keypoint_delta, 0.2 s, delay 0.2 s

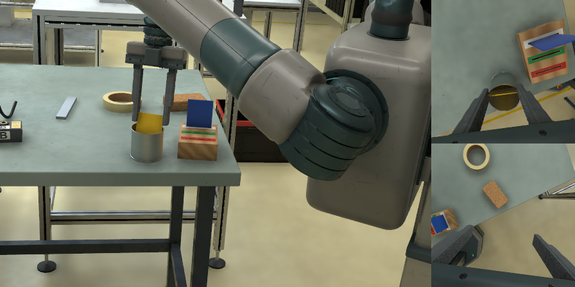R 60 373 1677, 0 100 0, 43 0 90, 128. L -104 549 1366, -4 98 -21, 99 0 -17, 59. Camera 634, 3 40 91, 100 -8 0

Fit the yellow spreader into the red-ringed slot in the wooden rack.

R500500500500500500500500500 L496472486496504524516505520
